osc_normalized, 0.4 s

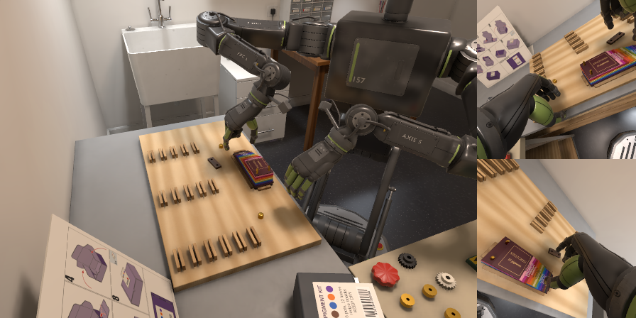R 363 -304 109, -14 -8 -99, 76 -65 -5, 43, tips 15 7 124, 15 86 125, 6 44 74, -10 40 66, -21 39 60. L 430 -89 88, -9 -11 -99, -80 61 0, 35, tips 15 -22 125, 21 -71 125, 4 -72 126, -12 -73 122, -27 -75 109. Base. Camera 1046 66 618, -71 -39 -59, -48 88 0

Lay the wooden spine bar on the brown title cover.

[0.076, -0.110, 0.108, 0.171, -0.096, 0.003, 0.10, 0.000, 0.000, 0.000, 0.000, 0.000, 0.000, 0.000, 0.000, 0.000, 0.000, 0.000, 0.000, 0.000, 0.000, 0.000, 0.000, 0.000, 0.000, 0.000, 0.000, 0.000, 0.27, 0.000, 0.000, 0.000, 0.000, 0.000, 0.000, 0.000, 0.000, 0.000, 0.000, 0.000, 0.000, 0.000, 0.000, 0.000, 0.000, 0.000, 0.000]
